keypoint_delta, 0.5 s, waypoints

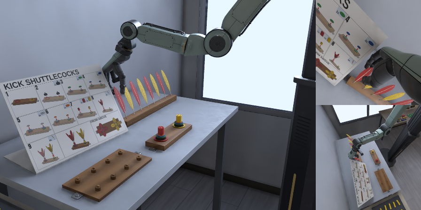R -168 355 1273, 22 97 -10, -86 24 45, 28, tips 20 33 149, 30 80 150, 8 80 150, -13 49 80. Base. Camera 1344, 0 31 95, 100 -1 0

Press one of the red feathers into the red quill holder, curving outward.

R516446575494504499486501505t500500500i500500500m500500500r500500500 B500500500
